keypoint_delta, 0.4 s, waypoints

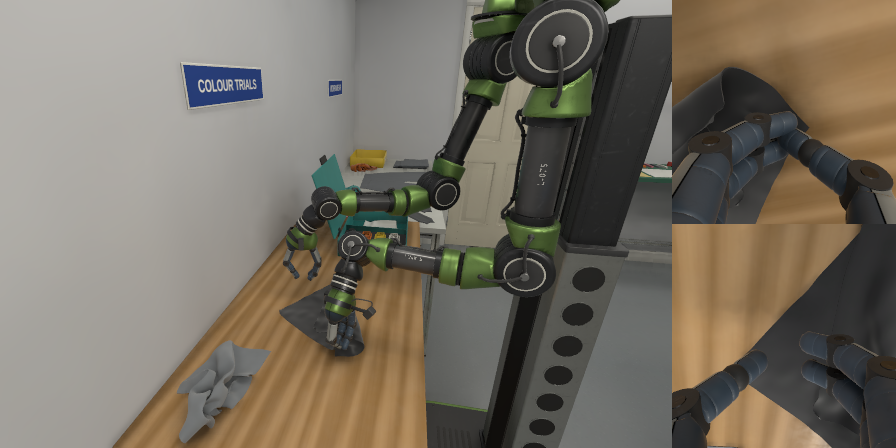R -100 540 911, 0 100 0, 100 0 3, 23, tips 0 -21 146, 12 20 147, -12 20 147. L 9 592 671, 0 100 0, -54 1 -84, 0, tips 0 4 143, 12 0 144, -12 -3 146. Base. Camera 1494, 0 38 92, 100 0 0

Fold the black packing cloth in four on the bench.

R499504479502500498494500498t500500500i500500500m500500500 L505500475494500502502500494t500483490i500512493m500514492 B500500500
